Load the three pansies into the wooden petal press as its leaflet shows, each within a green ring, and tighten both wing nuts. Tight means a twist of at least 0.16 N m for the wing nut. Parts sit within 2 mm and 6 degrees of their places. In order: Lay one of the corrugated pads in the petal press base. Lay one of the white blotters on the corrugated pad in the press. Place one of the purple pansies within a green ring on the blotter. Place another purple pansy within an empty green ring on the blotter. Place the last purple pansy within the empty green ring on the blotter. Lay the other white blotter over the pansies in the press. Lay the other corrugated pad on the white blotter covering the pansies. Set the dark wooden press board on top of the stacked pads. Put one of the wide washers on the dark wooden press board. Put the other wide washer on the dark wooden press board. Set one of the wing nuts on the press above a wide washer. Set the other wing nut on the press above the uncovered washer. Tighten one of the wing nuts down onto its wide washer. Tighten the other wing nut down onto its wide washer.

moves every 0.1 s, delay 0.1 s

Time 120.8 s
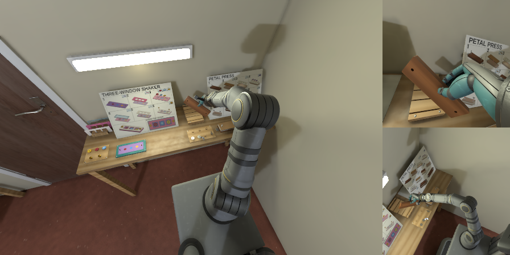C553 R512640402453586519534498594005t513530604i517548605m504548605e536558305

R525501474494517516500
R525502476494517516500
R525503477494516516500
R525503478494516516500
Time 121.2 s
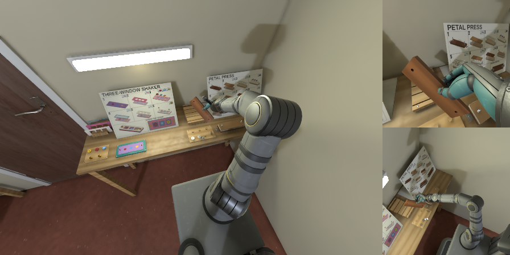C553 R519640393442578524551513585005t513530604i517548605m504548605e542555297

R525503480494517516500
R525504482494517516500
R524505485494517516500t502512496m500494497
R524506487494517516500
